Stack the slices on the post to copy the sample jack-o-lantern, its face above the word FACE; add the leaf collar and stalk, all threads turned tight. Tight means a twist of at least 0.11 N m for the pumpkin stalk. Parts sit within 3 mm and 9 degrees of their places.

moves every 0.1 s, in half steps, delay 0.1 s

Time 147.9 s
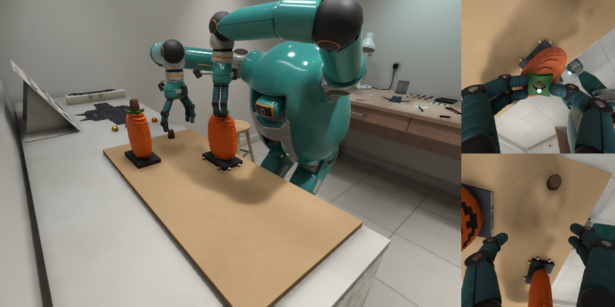C527 R451576460500600500556500583118t500431647i512566647m488566648e427528530 L492560431500600500510500600029t500524629i512478630m488478631e546499380

hold
hold
R499500502t500509500i500490500m500491500 L500502500t500496499i500503499m500503499
R498498504t500512500i500487500m500488500 L500504500t500499500i500501500m500501500
R496498505i500488500m500489500 L500502500t500502500i500498500m500498500
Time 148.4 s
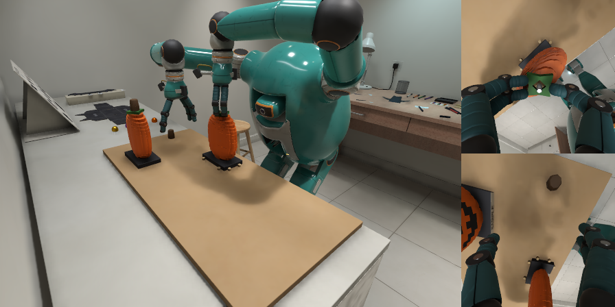C527 R451576460500600500556500583116t500432646i512565647m488566647e427528531 L492560431500600500510500600029t500524630i512479630m488478631e546499380

R494500508t500508499i500489499m500490499 L500500500t500503500i500497500m500497500
R492500512t500507500i500488500m500489500 L503490499t500504500i500496500m500496500
R489500515t500506500i500488500m500489500 L505480494t500502500
R487500518t500506500i500487500m500488500 L518476480i500498500
R486502520t500507500i500488500m500488500 L535480463e550490481
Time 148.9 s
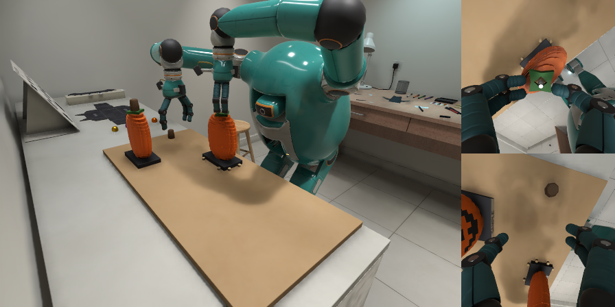C527 R448576464500600499556500583089t500443646i512548647m488551647e427527535 L494557429500600500510500600036t500528629i512475631m488475631e549498379

R485500524t500508500i500488500m500488500 L551490442e575496471
R484500526t500508500i500488500m500488500 L564502428
R482500525t500509500i500488500m500488500 L572508421
R482500525t500509500i500488500m500488500 L573508419
R485500524t500509500i500495500m500489500 L568508426
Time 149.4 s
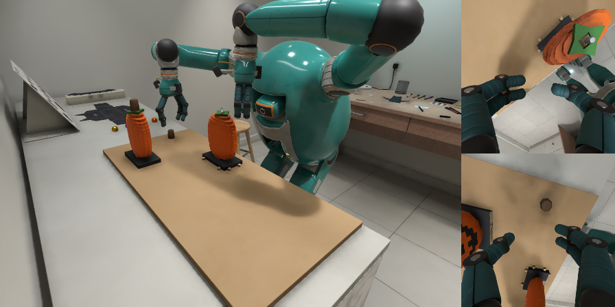C527 R444576470500600499556500583060t500455646i512531647m488533647e427527543 L510557410499600500510500600036t500528630i512474631m488474631e573501370

R485502524t500509500i500495500m500495500e504490529 L558508437
R485504522t500512500m500496500 L545506450
R484504519t500512500 L536504460
R486506516t500502499i500498499m500496499 L524502472e536502503
R489510515t500504498i500495499m500495499 L515504483e522498504
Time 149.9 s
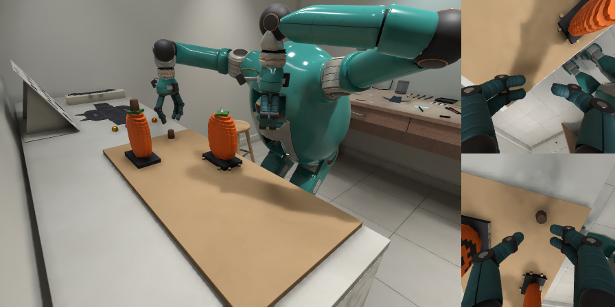C527 R440577476500600499556500583040t500470646i512526646m488526647e428525550 L522558397500600500510500600036t500528630i512474631m488474631e591505369

R492512512t500503499i500499500m500499500 L506502492
R493512510t500508499i500497500m500497500
R495512506t500510498i500495499m500495499 L500500500
R498512504t500501501i500502501m500502501
R499512502m500504500
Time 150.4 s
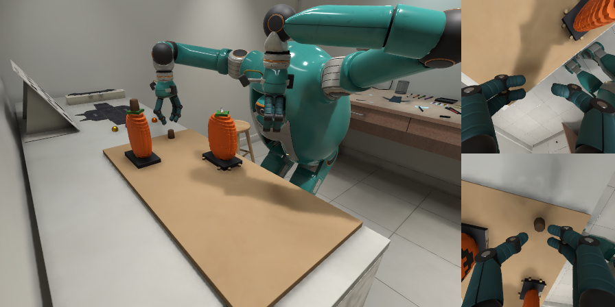C527 R438580478500600500556500583028t500477644i512522646m488521646e429526552 L523559396500600500510500600036t500528630i512474631m488474631e592505369

R499510502i500504501m500505501
R499508502i500502500
R499506502t500499500
R500504500
R500502500
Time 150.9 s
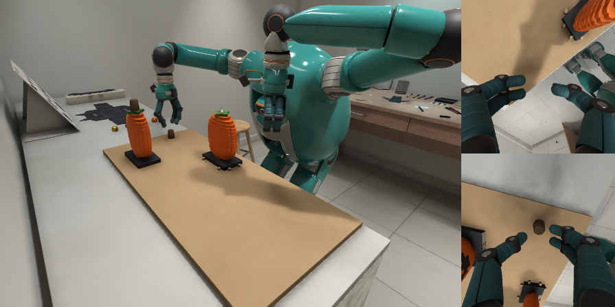C527 R438582478500600500556500583036t500473646i512526647m488526647e429527553 L523559396500600500510500600036t500528630i512474631m488474631e592505369

R500502500
hold
hold
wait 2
R501510498502494501500
R503522499500488500500
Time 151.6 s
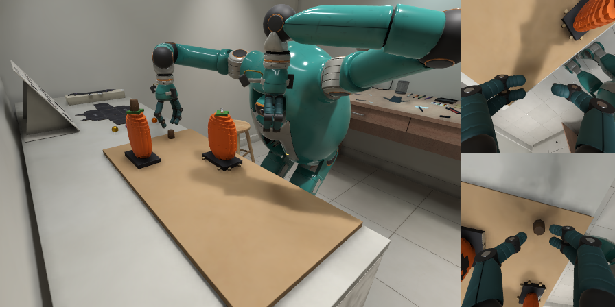C527 R438582478500600500555500583036t500473645i512526647m488526647e429527553 L523559396500600500510500600036t500528630i512474631m488474631e592505369

R503532499500486500500
R502536501500486500500
R503540499500490500500
R500540500
R500526500
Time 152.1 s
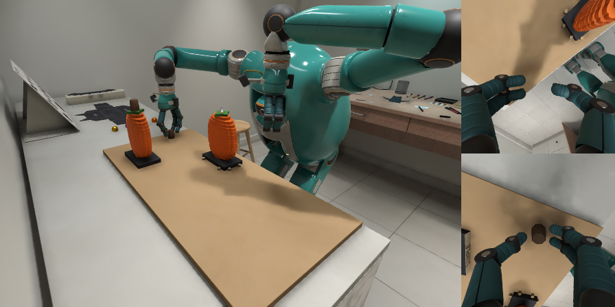C527 R439592478500600500546500589036t500473645i512526647m488526647e428531552 L523559396500600500510500600036t500528630i512474631m488474631e592505369

hold
hold
hold
Rt500505500i500495500m500494500
hold
Rt500505500i500495500
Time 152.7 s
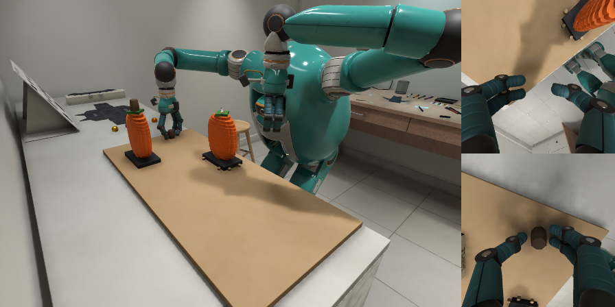C527 R439594478500600500546500589032t500475645i512524647m488524647e428533552 L523559396500600500510500600036t500528630i512474631m488474631e592505369

Rt500505500i500495500m500494500
Rt500505500i500495500m500494500
Rt500505500i500495500m500494500
Rt500501500i500495500m500499500
Rt500503499i500498499m500496499
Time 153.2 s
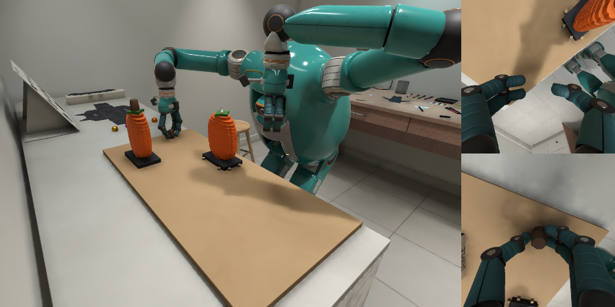C527 R439594478500600500546500589020t500481646i512518647m488518647e428532552 L523559396500600500510500600036t500528630i512474631m488474631e592505369

Rt500510496i500494497m500492496
Rt500515494i500490496m500488495
Rt500512495i500492497m500491496
Rm500491497
Rt500511496
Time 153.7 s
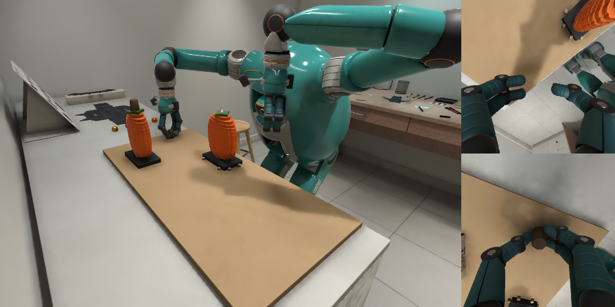C527 R439594478500600500546500589017t500482645i512517646m488516646e428532552 L523559396500600500510500600036t500528630i512474631m488474631e592505369

R500498500
R500494500
R500492500
R500488500
R500484500
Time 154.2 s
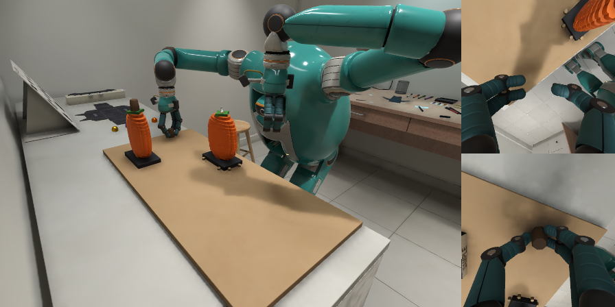C527 R439593478500600500546500589017t500482645i512517646m488516646e428532552 L523559396500600500510500600036t500528630i512474631m488474631e592505369

R501478498
R505470494500498500500
R517458483500494500500e498480481
R534448469500488500500
R552440454500480500500
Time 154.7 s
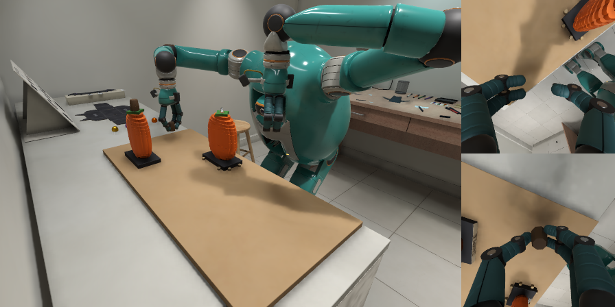C527 R441584476500600500543500590017t500482645i512517646m488516646e428529551 L523558396500600500510500600036t500528630i512474631m488474631e592505369

R564438442500472500500
R573434432500466500500
R578434431501462498500e507476391
R578434431501462498500e516470390
R577434430500460500500e524468392
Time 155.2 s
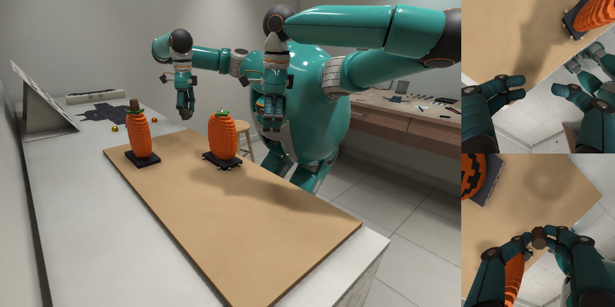C527 R460567459500600500515500599017t500482645i512517646m488516646e427524528 L523559396500600500510500600036t500528630i512474631m488474631e592505369

R577434430500460500500e533464396
R578436432500462500500e542450405
R574440435500468500500e549440419 Le500498500
R566452438498474499500e550454426
R557470447498480499500i500491497e542478438
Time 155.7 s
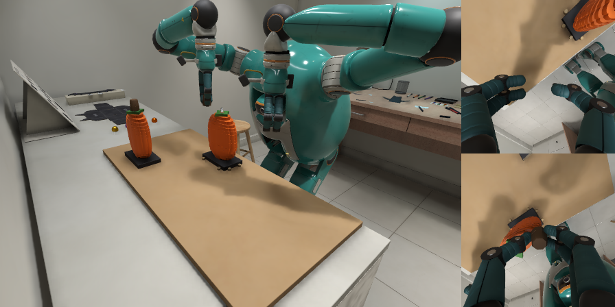C527 R480550441500600501481499598017t500482645i512517646m488516646e437512501 L523559396500600500510500600036t500528630i512474631m488474631e592504369

R549482456498486499500t500511496e535484452
R537500468500492500500
R523506478500496500500
R512506488
R504502495498500499500
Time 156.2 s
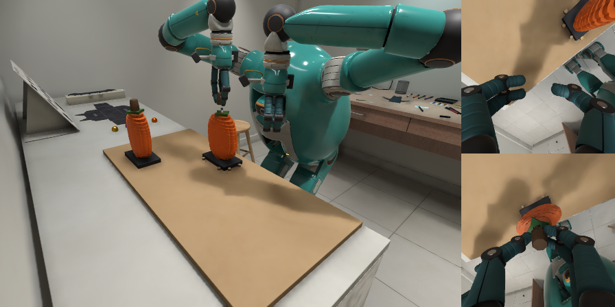C527 R491548431500600501471499596017t500482645i512517646m488516646e446508488 L523559396500600500510500600036t500528630i512474631m488474631e592505369

hold
hold
hold
R502504501
R502508501500498500500
R501512498
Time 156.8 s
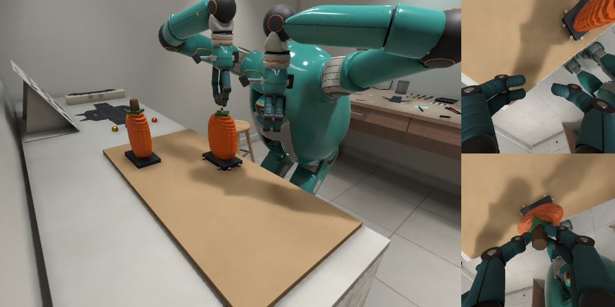C527 R491548431500600500472500596017t500482645i512517646m488516646e446509488 L523559396500600500510500600036t500528630i512474631m488474631e592505369

R501514498
R500514500
R499514502
R499516502
R500516500t500514495i500490497m500490497
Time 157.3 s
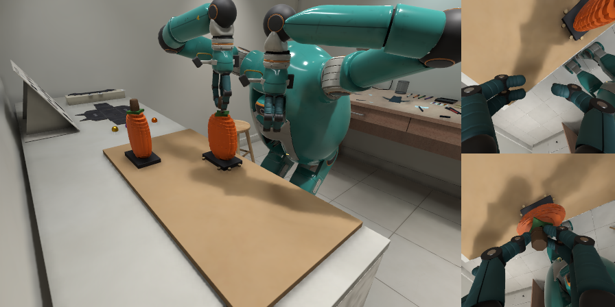C527 R491550431500600500471500596017t500482645i512516645m488515646e445510487 L523558396500600500510500600036t500528630i512474631m488474631e592505369

Rt500516494i500490497m500489497
R499514502500508500500
R497514501500544500500
R497514501502582501500e498488508
R497514501503602499500e500482509
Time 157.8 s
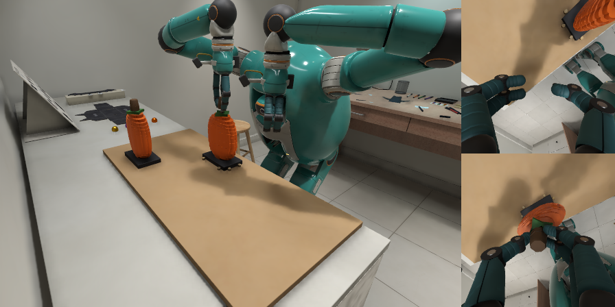C527 R491551431500600499484501599016t500482645i512516645m488515646e445510488 L523559396500600500510500600036t500528630i512474631m488474631e592505369

R496512500501606498500e499482511
R498502499500606500500e502478510
R497502501500606500500
R497502501500606500500
R499502502500606500500e505476509
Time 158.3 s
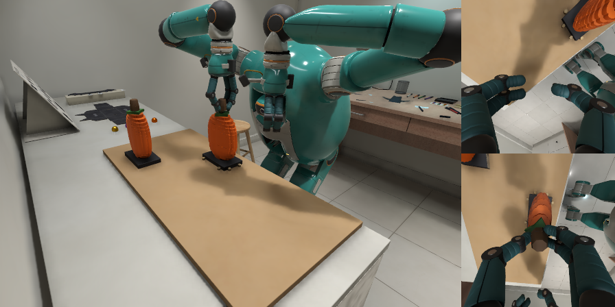C527 R491552431500600500578500562016t500483645i512517646m488516646e446504490 L523559396500600500510500600036t500528630i512474631m488474631e592505369

R499502502500604500500
R498502504500604500500e507474510
R498502504500604500500
R498502504500606500500e508474510
R498502504501606498500
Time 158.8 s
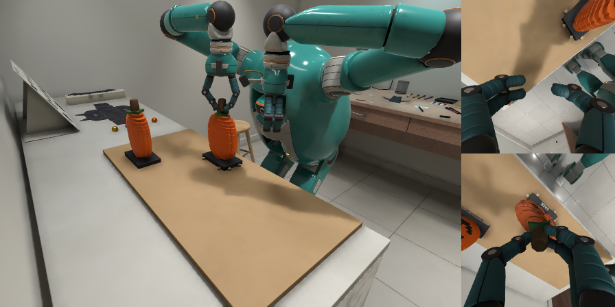C527 R490552431500600499595500470016t500483645i512517646m488516646e448497493 L523559396500600500510500600036t500528630i512474631m488474631e592505369

R500502504503606499500e511472510
R501502503502606501500
R501502503500606500500i500488496m500488496
R503502503500606500500e514472509
R501502503501606498500
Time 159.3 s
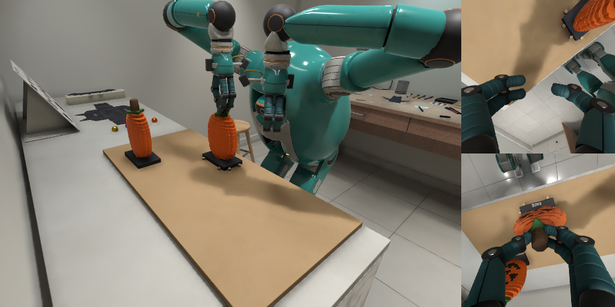C527 R491552432500600500527499404016t500483645i512517646m488516647e451490495 L523559396500600500510500600036t500528630i512474631m488474631e592505369

R503502503501604498500e518470508
R501502503500604500500
R502502501502604501500
R502502501501604498500e509490500
R502502501500604500500
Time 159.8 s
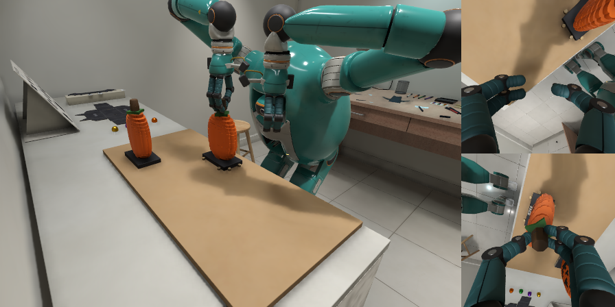C527 R491552432500600500443500418016t500483645i512517646m488516647e455484497 L523559396500600500510500600036t500528630i512474631m488474631e592505369

R502502501500604500500e503498499
R503502499500606500500e497506497
R501502498501606498500
R501502498501606498500
R501502498500598500500
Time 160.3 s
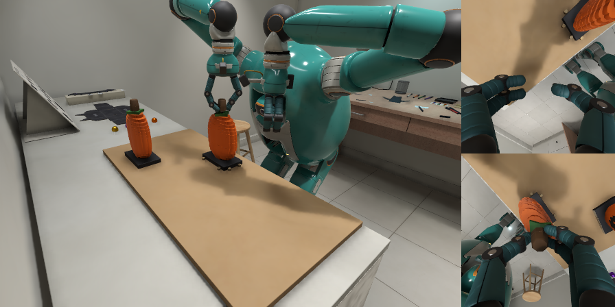C527 R492552431500600500401500512016t500483645i512517646m488516646e457482496 L523559396500600500510500600036t500528630i512474631m488474631e592505369

R500502500500562500500
hold
hold
hold
R502502501500498500500t500507497i500494498m500494498
R502502501500496500500t500501500i500499500m500499500
